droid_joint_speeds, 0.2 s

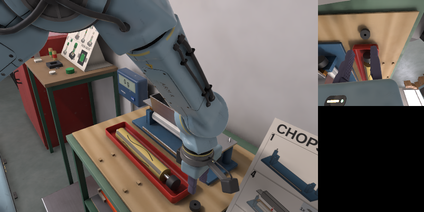R joints 46 49 28 104 -48 43 -107, 518 -229 101, 0 0 -100, -98 -18 0, 35. Torso joints 580. Base. Camera 213 -495 533, 53 69 -49, 79 -61 1

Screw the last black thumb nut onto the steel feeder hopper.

[-0.07, 0.16, -0.11, -0.01, -0.06, -0.18, 0.14, 0.51, -0.001, 0.000, 0.000, 0.00]
